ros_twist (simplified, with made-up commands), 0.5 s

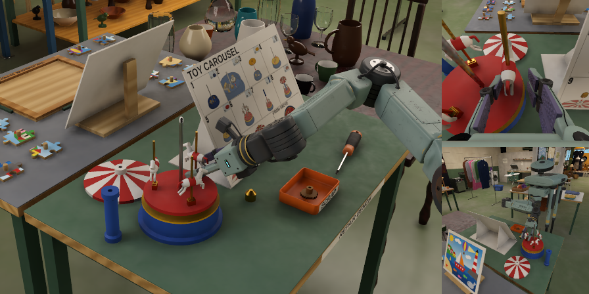R 728 223 98, 78 12 -62, 15 -99 0, 45. Base. Camera -20 1034 835, 55 -65 -52, -74 -67 4

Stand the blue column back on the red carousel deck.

twist: {linear: {x: -0.061, y: -0.010, z: 0.050}, angular: {x: 0.00, y: 0.00, z: 0.00}}
gripper: {position: 0.045}
cmd_vel: {linear: {x: 0.000, y: 0.000}, angular: {z: 0.000}}
